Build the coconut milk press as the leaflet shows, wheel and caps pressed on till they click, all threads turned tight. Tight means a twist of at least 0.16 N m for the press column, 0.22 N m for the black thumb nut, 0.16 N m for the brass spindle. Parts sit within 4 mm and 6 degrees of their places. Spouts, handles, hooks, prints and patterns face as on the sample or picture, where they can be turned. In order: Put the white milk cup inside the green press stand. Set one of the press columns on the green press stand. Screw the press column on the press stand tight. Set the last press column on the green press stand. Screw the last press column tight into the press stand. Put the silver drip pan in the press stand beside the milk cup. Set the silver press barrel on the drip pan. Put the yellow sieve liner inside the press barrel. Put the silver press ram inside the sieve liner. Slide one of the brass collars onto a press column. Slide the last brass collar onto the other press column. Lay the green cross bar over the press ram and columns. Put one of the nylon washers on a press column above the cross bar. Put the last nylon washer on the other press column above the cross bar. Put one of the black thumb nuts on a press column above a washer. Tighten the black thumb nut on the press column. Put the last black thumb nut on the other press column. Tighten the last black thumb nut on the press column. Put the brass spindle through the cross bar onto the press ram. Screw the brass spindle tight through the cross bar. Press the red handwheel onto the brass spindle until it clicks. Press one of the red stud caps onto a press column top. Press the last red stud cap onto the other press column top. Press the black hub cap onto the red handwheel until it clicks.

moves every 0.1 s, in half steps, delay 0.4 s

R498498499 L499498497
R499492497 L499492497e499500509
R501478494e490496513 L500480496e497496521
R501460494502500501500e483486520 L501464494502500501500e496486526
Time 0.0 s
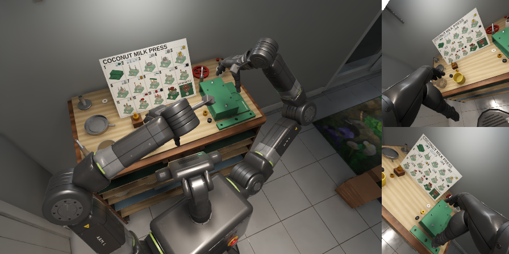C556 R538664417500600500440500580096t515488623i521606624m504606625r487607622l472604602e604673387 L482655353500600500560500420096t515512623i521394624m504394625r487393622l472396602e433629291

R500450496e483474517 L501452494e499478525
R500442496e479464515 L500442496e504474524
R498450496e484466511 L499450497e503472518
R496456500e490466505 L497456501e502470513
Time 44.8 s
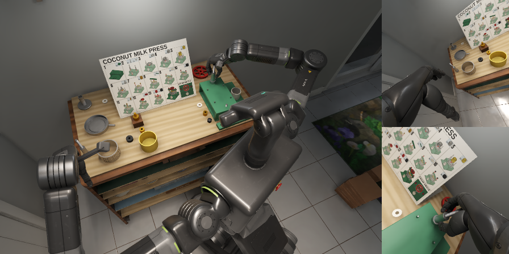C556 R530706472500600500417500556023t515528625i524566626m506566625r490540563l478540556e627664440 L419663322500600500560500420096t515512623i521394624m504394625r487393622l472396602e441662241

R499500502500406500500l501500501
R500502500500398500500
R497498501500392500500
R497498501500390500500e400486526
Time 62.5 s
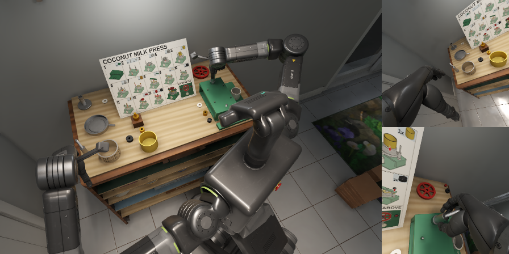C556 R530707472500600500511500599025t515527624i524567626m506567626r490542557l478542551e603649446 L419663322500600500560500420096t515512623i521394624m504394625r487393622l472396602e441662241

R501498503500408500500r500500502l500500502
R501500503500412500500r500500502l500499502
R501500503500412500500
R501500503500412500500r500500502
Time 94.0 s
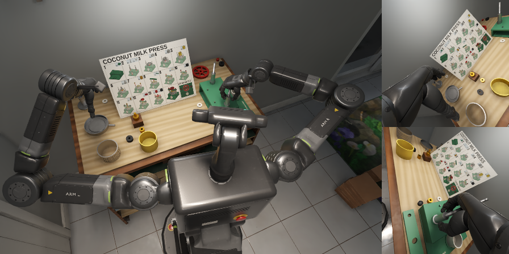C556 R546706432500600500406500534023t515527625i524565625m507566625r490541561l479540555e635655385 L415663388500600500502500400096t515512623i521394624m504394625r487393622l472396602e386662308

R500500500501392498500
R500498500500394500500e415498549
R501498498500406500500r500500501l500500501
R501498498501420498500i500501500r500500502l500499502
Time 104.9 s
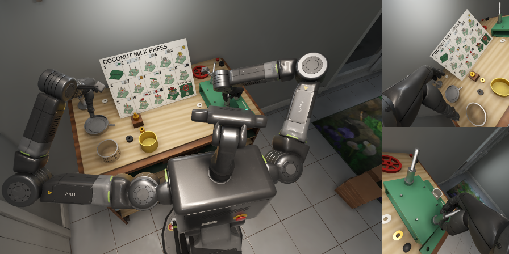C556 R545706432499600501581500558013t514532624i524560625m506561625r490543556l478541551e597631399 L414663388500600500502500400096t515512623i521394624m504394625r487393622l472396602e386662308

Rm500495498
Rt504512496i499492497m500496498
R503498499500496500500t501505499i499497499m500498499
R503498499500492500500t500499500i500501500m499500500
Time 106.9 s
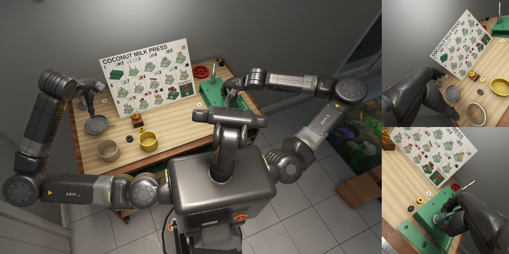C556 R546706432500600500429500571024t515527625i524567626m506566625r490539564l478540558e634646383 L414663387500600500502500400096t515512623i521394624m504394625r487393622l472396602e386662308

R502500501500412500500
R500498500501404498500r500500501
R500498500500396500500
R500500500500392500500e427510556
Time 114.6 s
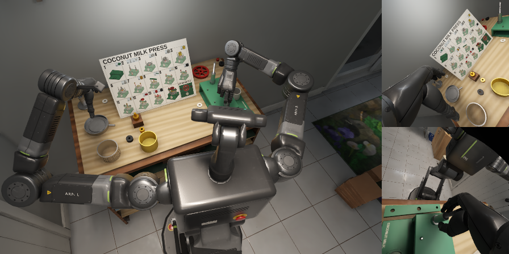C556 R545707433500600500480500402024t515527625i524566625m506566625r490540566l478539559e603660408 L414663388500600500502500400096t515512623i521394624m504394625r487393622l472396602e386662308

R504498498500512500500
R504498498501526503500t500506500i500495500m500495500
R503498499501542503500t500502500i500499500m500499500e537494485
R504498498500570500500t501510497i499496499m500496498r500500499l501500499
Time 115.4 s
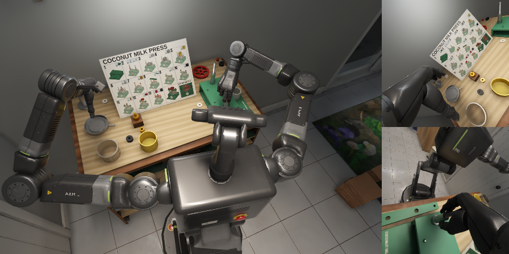C556 R546707433500600501447501415016t513531625i524562626m506562626r490540566l479539559e611660404 L414663388500600500502500400096t515512623i521394624m504394625r487393622l472396602e386662308

R502496497499606502500l501500498
R502496497499596502500r500500497l501501498e546472451
R499496497502586501500r500500497l500501498
R499496497502580501500e516462470
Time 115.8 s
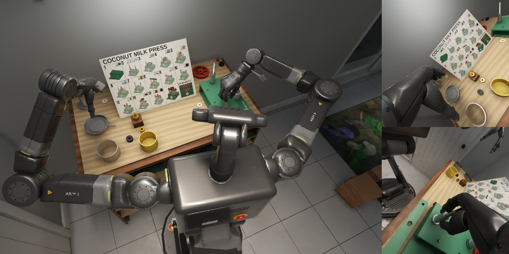C556 R546707433500600500405501468013t513533624i524562625m507562625r490540563l479539556e624660396 L414663388500600500502500400096t515512623i521394624m504394625r487393622l472396602e386662308

R499496497502578501500r500501497l500500498
R499496497500578500500
R499496497500576500500l500501498e482456499
R499496497500578500500
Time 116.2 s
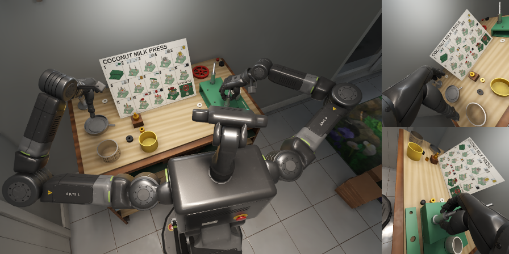C556 R546707433500600500409500542013t514533624i524562625m506561625r490540559l479541553e635652384 L415663388500600500502500400096t515512623i521394624m504394625r487393622l472396602e386662308

R499496497501582498500t506521492r499501499
R498498499501590498500e439454531
R498498499501600498500
R500496500501606498500r500502499e400450543
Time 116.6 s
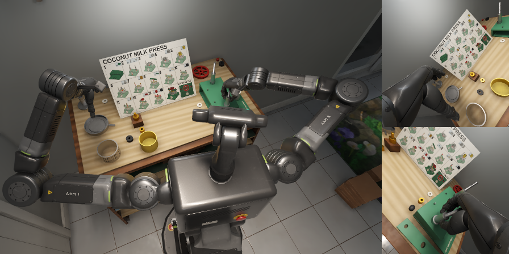C556 R546707432499600499447500585013t513533624i524562625m506561625r490541557l478541551e632644384 L415663388500600500502500400096t515512623i521394624m504394625r487393622l472396602e386662308

R500496500501610498500
R499496502501610498500e391468537
R499496502498608499500
R500496500498596499500
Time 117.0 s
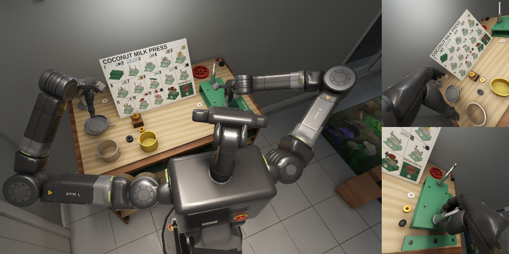C556 R546707432499600500506500600013t514533624i524562625m506561625r490542556l478542551e622637389 L415663388499600500502500400096t515512623i521394624m504394625r487393622l472396602e386662308

R502496501501580498500e436500517
R502496501501552498500
hold
hold
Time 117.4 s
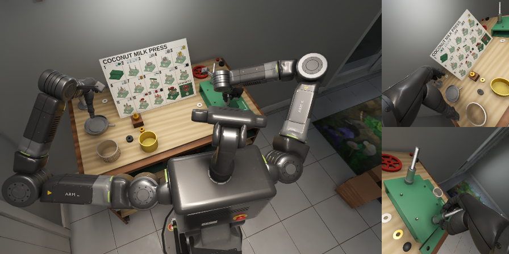C556 R545707432499600500581501559013t515533624i524562625m506561625r490543556l478542551e597631399 L414663388500600500502500400096t515512623i521394624m504394625r487393622l472396602e386662308

R502496501500500500500
Rt503518494i498489496m500493497
R502496501500498500500t501508498i499496499m500497499
R502496501500492500500t500499500i500501500m500501500
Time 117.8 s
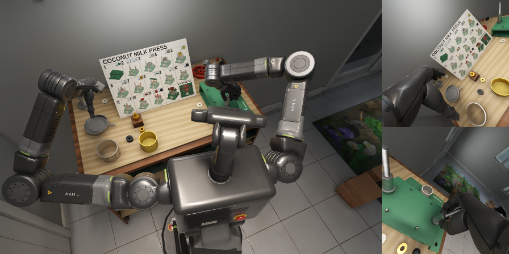C556 R545707432500600501592500539013t515533624i524562625m506561625r490543556l478542551e592631400 L414663388500600500502500400096t515512623i521394624m504394625r487393622l472396602e386662308

R503496499500478500500
R503498499500462500500t500499500i500502500m500502500
R503498499500436500500t500498500i500502500m500502500
R503498499500408500500t500497500i500503500m500503500e570500477
R504498498500396500500
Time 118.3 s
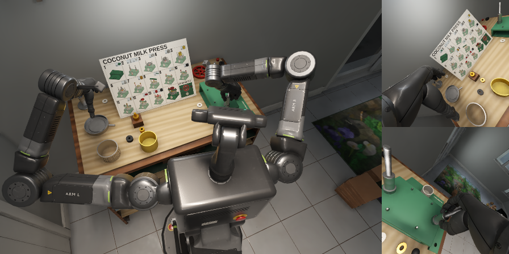C556 R545707432500600500590500543016t514531624i524563626m506562625r490543556l478542551e592631400 L414663388500600500502500400096t515512623i521394624m504394625r487393622l472396602e386662308

R504498498500394500500r500499501l500500501e601520465
R504500498500392500500r500498504l500499504
R504500498500392500500l500499503e600546457
R503500499500402500500r500498506l501498505
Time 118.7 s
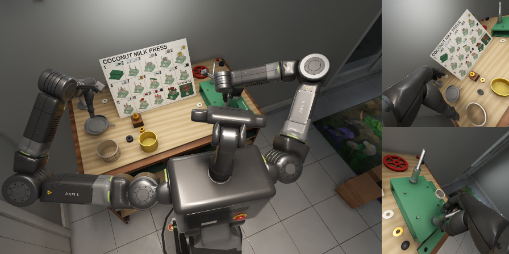C556 R545706433500600500546500589022t515528624i524566626m506565625r490543556l478542551e607632395 L414663388500600500502500400096t515512623i521394624m504394625r487393622l472396602e386662308

R502498501502408501500m501501500r500500504l500500503
R502500501499414502500r500500503l500500503e549536473
R503500502499418502500r500500502l500500502
R503498502500424500500r500500502e523544497
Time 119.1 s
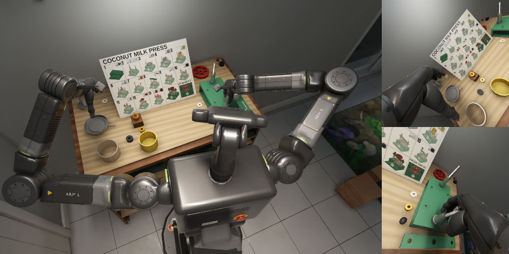C556 R546707432501600500479500598023t515528624i524566626m506565625r490541559l478541554e623638389 L414663387500600500502500400096t515512623i521394624m504394625r487393622l472396602e386662308

R502500501500424500500r500500502l501500501
R502500501500422500500r500500502l501500501
R502500501502418501500
R502500501500412500500
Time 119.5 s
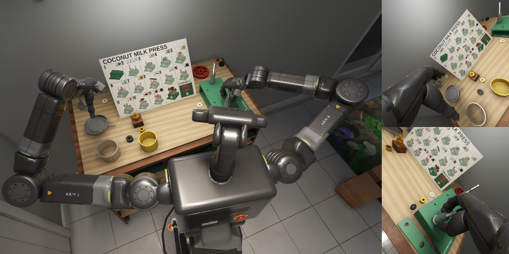C556 R546706432500600500425500566024t515528624i524566626m507566625r490541563l478540558e634646383 L414663387500600500502500400096t515512623i521394624m504394625r487393622l472396602e386662308

R502500501500402500500l500499501
R499498502500396500500
R499498502500394500500e427508556
R500500500500392500500
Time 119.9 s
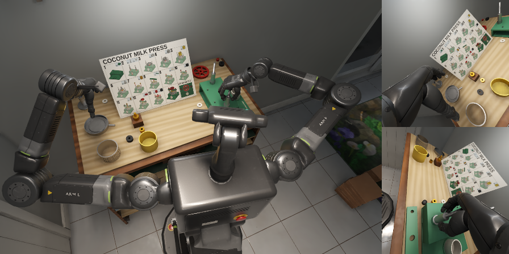C556 R546707432500600500400500505024t515528624i524566626m507566625r490541566l479540559e633656389 L415663388500600500502500400096t515512623i521394624m504394625r487393622l472396602e386662308

R498500499503392499500
R500500500503404499500e420498540
R501498498501414498500
R503496499501444498500
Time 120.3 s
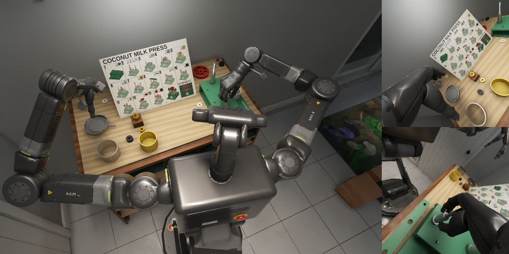C556 R546707433500600500420500441024t515528624i524566626m507566625r490541566l478539560e622659398 L415663388499600500502500400096t515512623i521394624m504394625r487393622l472396602e386662308

R503498499501476498500
hold
R504500498
Rt500501500i500498500m500499500
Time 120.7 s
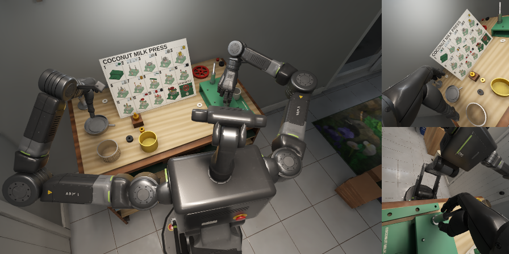C556 R545706433499600500477500403024t515528624i524566626m507566625r490541566l478539560e604660407 L414663388500600500502500400096t515512623i521394624m504394625r487393622l472396602e386662308

R501498498500504500500t500505500i500494500m500495500
R501498498500508500500
R504498498500520500500t500505500i500494500m500495500
R504498498500536500500t500501500i499498500m500499500e527496490
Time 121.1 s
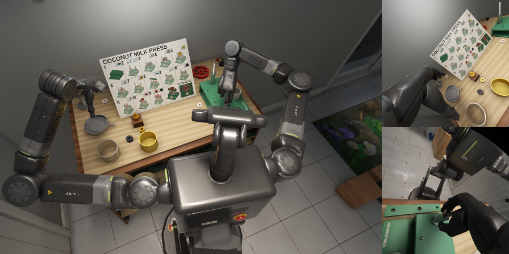C556 R546707433500600500479500402024t515528624i524566626m507566625r490541566l478539560e603660407 L414663388500600500502500400096t515512623i521394624m504394625r487393622l472396602e386662308

R504500498500562500500t502510497i499495498m499496498r500500499l501500499
R505500499500588500500t503518494i498492497m499493497r500500497l501500497e574496465 Le500500500
R505498499499602502500t504523492i498489496m499491496
R504498498502608501500t505521492r500500497
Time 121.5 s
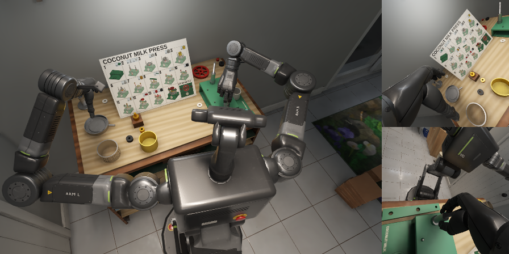C556 R545707433500600500469500405017t514530625i525561626m507562626r490541566l478539560e605660407 L414663388500600500502500400096t515512623i521394624m504394625r487393622l472396602e386662308

R504498498502610501500t505521493i498488496m500490496r500500497l501501497e579490442
R502498497502608501500
R502496497501600503500r500500497e550472448
R502496497501586503500r500500497l500500498
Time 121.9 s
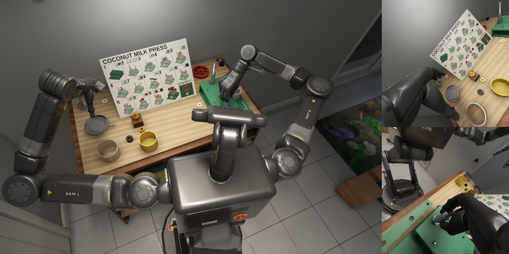C556 R546707433501600500417500444013t513533624i524561626m506561625r490540563l479539557e619659400 L414663388500600500502500400096t515512623i521394624m504394625r487393622l472396602e386662308

R502498497502580501500e520464467
R502498497500578500500t506521493r500501497l500500498
R500498496500576500500
R500498496500576500500e493484500
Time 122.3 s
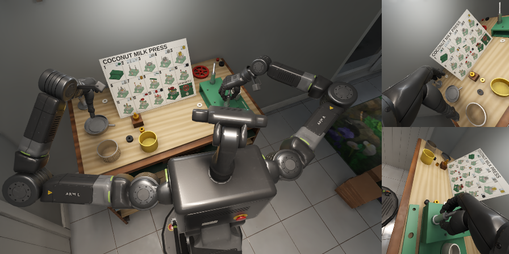C556 R546707433500600500401500517013t513533624i525561626m506561625r490540560l479540554e633656388 L414663388500600500502500400096t515512623i521394624m504394625r487393622l472396602e386662308

R499498497501580498500r499501499l500501499e485498517
R499498497501584498500
R499498497501592498500
R499498497501600498500r500502499l500501499
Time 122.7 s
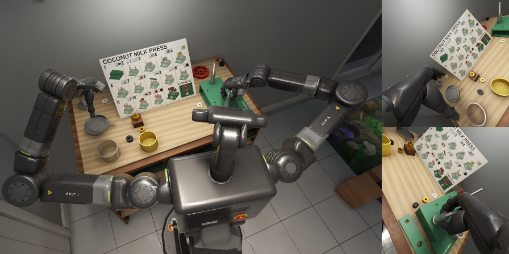C556 R546707432500600500432500573013t513533624i525561626m506562625r490541557l479540552e635649383 L414663388500600500502500400096t515512623i521394624m504394625r487393622l472396602e386662308

R498498499501606498500e407456549
R500498500501608498500
R500498500499610497500e395466542
R500498500498610499500
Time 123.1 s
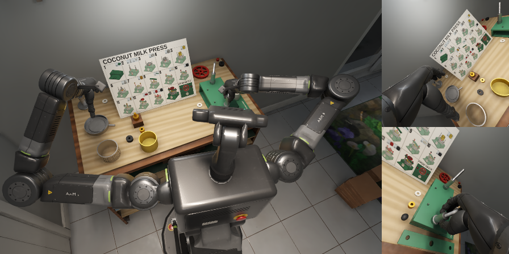C556 R546707432499600500493500600013t514533624i525561626m506561625r490542556l478541551e625645391 L415663388499600500502500400096t515512623i521394624m504394625r487393622l472396602e386662308

R500498500501600498500e415490528
R500498500499586497500e425478513
R502496501499560497500
hold
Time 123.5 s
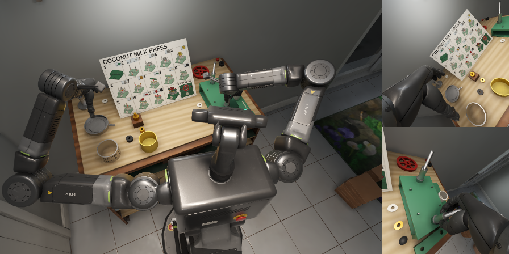C556 R546707432499600500559501581013t514533624i525561626m506561625r490543556l478542551e609639398 L414663388500600500502500400096t515512623i521394624m504394625r487393622l472396602e386662308

R503496499500506500500
hold
Rt506520493m499491496
R503498499500498500500t503510497i498494498m500496498
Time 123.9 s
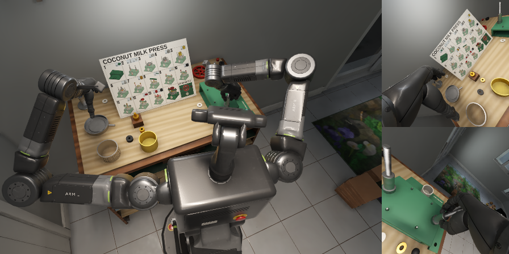C556 R545707432500600500592500539013t514533624i525561626m506561625r490543556l478542551e594636402 L414663388500600500502500400096t515512623i521394624m504394625r487393622l472396602e386662308

R503498499500494500500t499500500i500501500m500501500
R503498499500482500500t500499500
R503498499500466500500t500499500i500501500m500502500e517492491
R503498499500440500500t500498500i500502500m500502500
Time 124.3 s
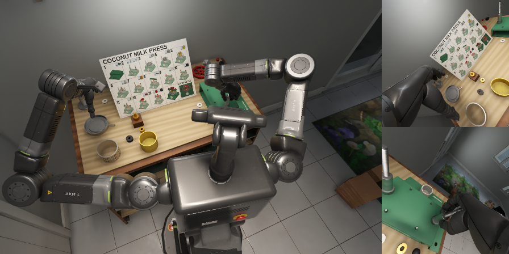C556 R545707432500600500592500539013t515533624i525561626m506561625r490543556l478542551e594636402 L414663388500600500502500400096t515512623i521394624m504394625r487393622l472396602e386662308

R503498499500414500500t500497500i500503500m500504500
R504498498500398500500t499496500i500504500m500504500e586508470
R504498498500392500500t500498500m500502500r500499501l500500501
R504498498499392502500i499501500r500498504l500499503e600530457
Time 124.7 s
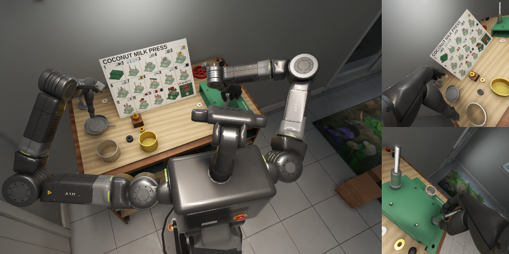C556 R545707432500600500578500562018t515530625i525563626m506563625r490543556l478542551e599635400 L414663388500600500502500400096t515512623i521394624m504394625r487393622l472396602e386662308

R503498499501394503500r500499503l501497504
R503498499502400501500r500498506l500499504
R503500499500406500500r500499504l500499502e568540461
R502500501499414502500i500499500r500500504l500500502
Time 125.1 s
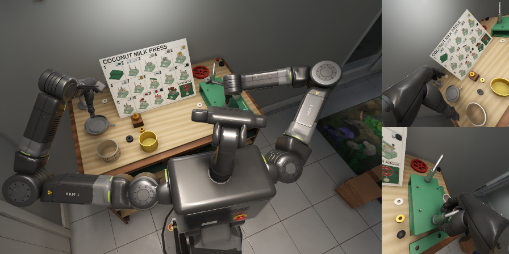C556 R546707432501600499512501599025t514527625i525567626m506567625r490542557l478541552e618639393 L414663388500600500502500400096t515512623i521394624m504394625r487393622l472396602e386662308

R502498504499418502500r500500503
R503498502499422502500l501500502
R502498501502422501500r500500502
R502500501502422501500r500500502l501500502
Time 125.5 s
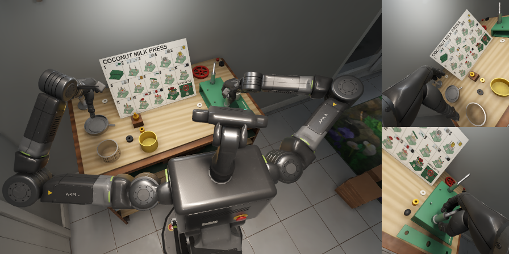C556 R546707432501600500444500583024t514527625i524567626m506566625r490541563l478539555e633647385 L415663387500600500502500400096t515512623i521394624m504394625r487393622l472396602e386662308

R502500501500420500500l500500502
R502500501500414500500r500499501
R502500501500406500500l500500501
R499500502500398500500e443514552
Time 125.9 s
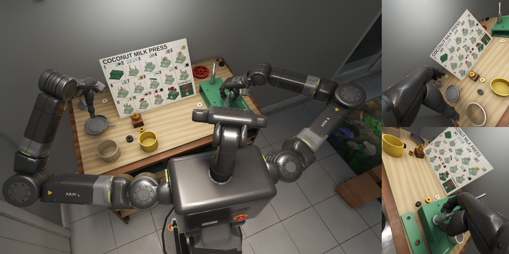C556 R546707432500600500408500539024t514527625i524566626m506566625r490541565l479539558e636654385 L415663387500600500502500400096t515512623i521394624m504394625r487393622l472396602e386662308

R499498502500394500500
R500498500500392500500e419506557
R500500500500392500500
R498498499501400498500e417498541
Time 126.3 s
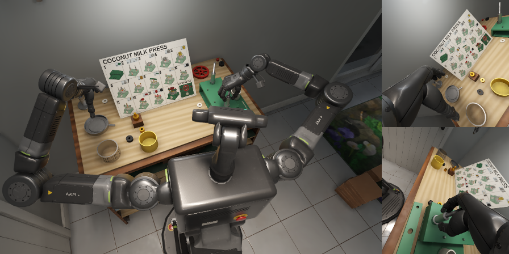C556 R546707432500600500404500472024t514527625i524566626m506566625r490540566l479539559e627659394 L415663388499600500502500400096t515512623i521394624m504394625r487393622l472396602e386662308

R501500498501412498500
R503498499501438498500
R503500499501470498500
hold
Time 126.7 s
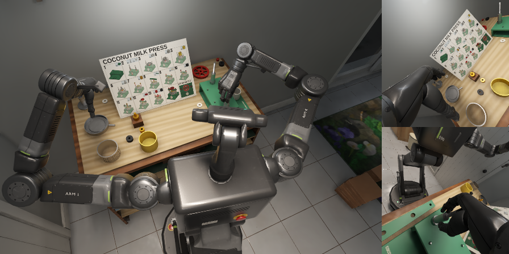C556 R546707433499600500452499412024t514527625i524566626m506566625r490540566l479539559e610660405 L414663388500600500502500400096t515512623i521394624m504394625r487393622l472396602e386662308

hold
hold
R501498498500504500500t501506500i500493500m500495500
R501498498500510500500
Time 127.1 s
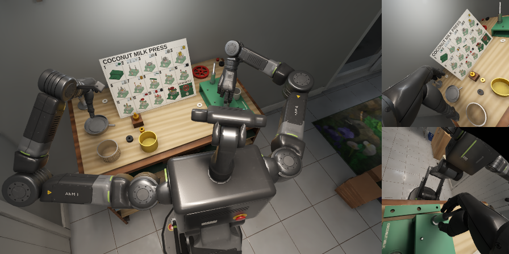C556 R546707433500600500479500402024t514527625i524566626m506566625r490540566l479539559e603661407 L414663388500600500502500400096t515512623i521394624m504394625r487393622l472396602e386662308

R503498499502526501500t500506500i500492499m500495500e521492492
R504498498502544501500t500501499i499497499m500495500
R505498499500570500500t500503499i499496499m500499500
R505498499499594502500t503514496i498492498m500495498r500500498l500500499e578500463 Le500502500
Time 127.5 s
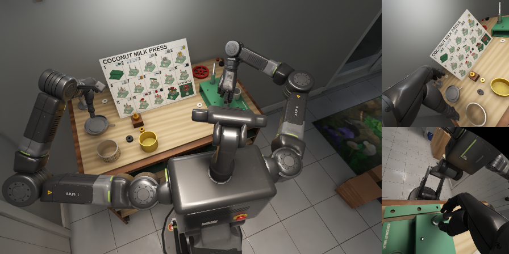C556 R546707433500600500477500403019t515530625i524563626m506564625r490540566l479539559e604661407 L414663388500600500502500400096t515512623i521394624m504394625r487393622l472396602e386662308

R505498499501606503500t504525492i498487496m499491495r500500497l500500497
R504498498502606501500t506531488i497483494m499487493l501500497
R504498498500608500500t506529488m499487493r500500497e574486442
R504498498501606503500t507529488i496483493m500486493r500500497l501501498
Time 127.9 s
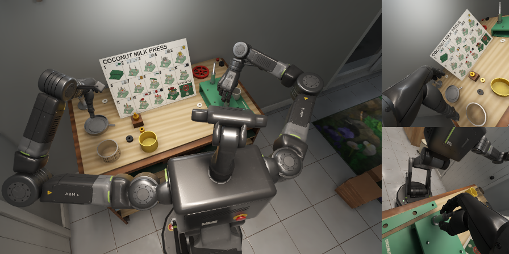C556 R546707433501600500440501420016t513530625i524561626m506562626r490540566l479539559e611660404 L414663388500600500502500400096t515512623i521394624m504394625r487393622l472396602e386662308

R501496498501596503500l501501498e547468449
R501496498501586503500r500500497l500500498
R501498498500580500500r500500497l500500498
R502498497500578500500
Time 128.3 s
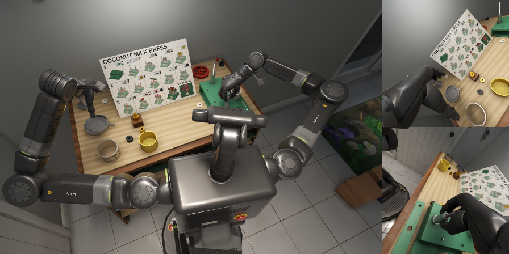C556 R546707433501600500401501487012t513533624i525560626m506561625r490540563l479539556e628658393 L414663388500600500502500400096t515512623i521394624m504394625r487393622l472396602e386662308

R501496498500578500500r500501497l500501498e496458488
R501496498501578498500
R503496499501578498500t511528488i496484494m498484493e470454508
R503496499502578501500
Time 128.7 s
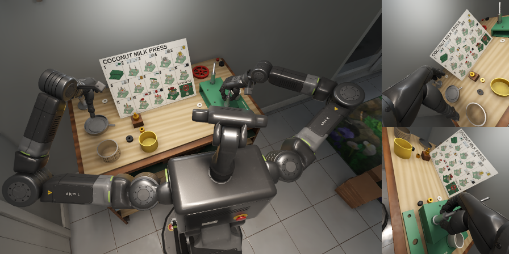C556 R546707432500600499413500549013t513533624i525560626m507562625r490540559l479540553e635652385 L414663388500600500502500400096t515512623i521394624m504394625r487393622l472396602e386662308

R504496500503568499500t515528488m498482492r499501499l500501499
R503498499500478500500
R504498500t518527489
Rt518528488m500484492r500502499
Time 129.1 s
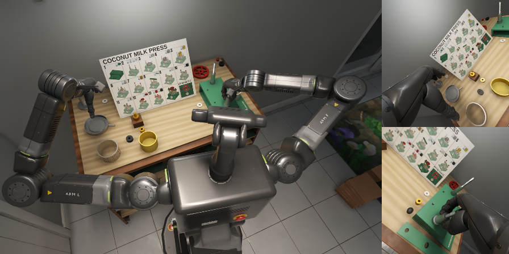C556 R545707432499600500459500591011t507535623i525558626m506563625r490541557l479541552e630642385 L414663388500600500502500400096t515512623i521394624m504394625r487393622l472396602e386662308

hold
Ri496483493m501485493 L498500499
R501498498499506497500t515531486i495481492m501484492
R502498501499518497500m500483492
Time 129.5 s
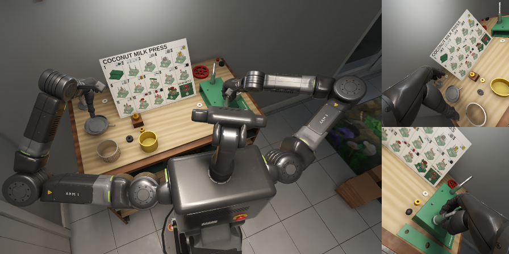C556 R546707432499600500450500587011t511534624i525559626m505562625r490542556l478542551e632644384 L415663388499600500502500400096t515512623i521394624m504394625r487393622l472396602e386662309

R500498500501528498500t515532485m499482491e478478510
R502498501501534498500t516532485
R503498499500492500500
hold
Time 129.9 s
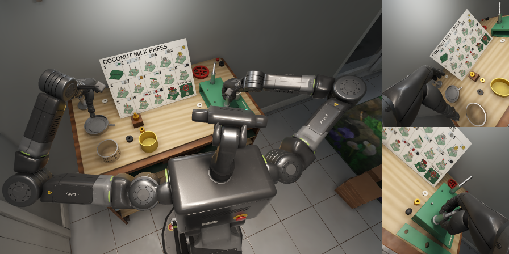C556 R546707432500600500455500589011t511534624i525559626m506562625r490543556l478542551e631643385 L414663388500600500502500400096t515512623i521394624m504394625r487393622l472396602e386662308

R503498499499490502500t518532485
hold
hold
Li500499500
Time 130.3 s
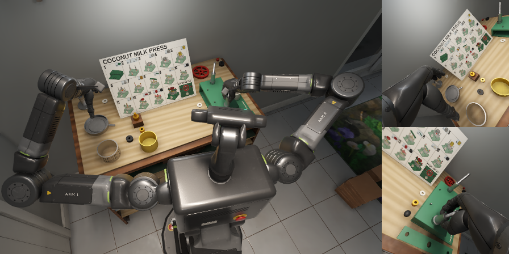C556 R545707432500600500456500590012t511534624i524559626m505561625r490543556l478542551e630643385 L414663388500600500502500400096t515512623i521394624m504394625r487393622l472396602e386662308

Lt500505498i500493497m500497498r500499500
Ri496480491m501483492 Lt500513493i500485492m500489494r500493496l500497498
Lt501519488i500480487m500483489r500487492l499491494
Lt501519487i500481486m500483488r500484489l498483486
Lt499513489r500484488l498482483
